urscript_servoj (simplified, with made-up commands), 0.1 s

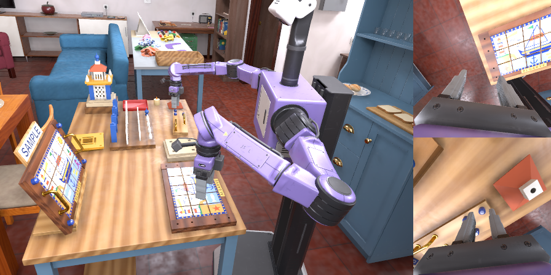R joints 85 68 86 62 -57 -98 -142, 529 -570 61, 0 0 -100, -26 -97 0, 31. L joints 129 98 66 134 -35 -132 -110, 341 363 192, 0 0 -100, -27 -96 0, 67. Torso joints 718. Base. Camera 358 1055 733, -2 -88 -48, -100 -2 6
right: servoj([1.4862, 1.1903, 1.4939, 1.0788, -0.9995, -1.7076, -2.4761])
right: rq_move(170)
left: servoj([2.2589, 1.7175, 1.1488, 2.3376, -0.6193, -2.2977, -1.9240])
left: rq_move(74)
set_torso([0.718])
set_base([0.000, 0.000, 0.0000])

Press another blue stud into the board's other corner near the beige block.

right: servoj([1.4814, 1.1892, 1.4903, 1.0824, -1.0102, -1.6913, -2.4784])
left: servoj([2.2588, 1.7167, 1.1491, 2.3371, -0.6185, -2.2977, -1.9234])
set_base([0.000, 0.000, 0.0001])
